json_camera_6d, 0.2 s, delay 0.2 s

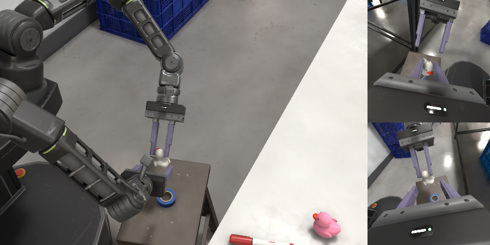R -78 131 1198, 20 -19 96, 98 13 -18, 70. L -71 87 1248, -14 99 -7, -98 -13 16, 30. Camera 1623, -2 -70 -72
{"right": {"position": [-0.078, 0.131, 1.198], "rotation": [0.089, -0.974, -0.211, 0.976, 0.127, -0.175], "gripper": 0.070}, "left": {"position": [-0.071, 0.087, 1.248], "rotation": [-0.150, -0.095, -0.984, -0.978, -0.128, 0.162], "gripper": 0.030}}

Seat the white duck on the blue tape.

{"right": {"position": [-0.070, 0.124, 1.239], "rotation": [0.074, -0.971, -0.229, 0.979, 0.114, -0.166], "gripper": 0.070}, "left": {"position": [-0.071, 0.086, 1.249], "rotation": [-0.150, -0.095, -0.984, -0.978, -0.128, 0.162], "gripper": 0.000}}
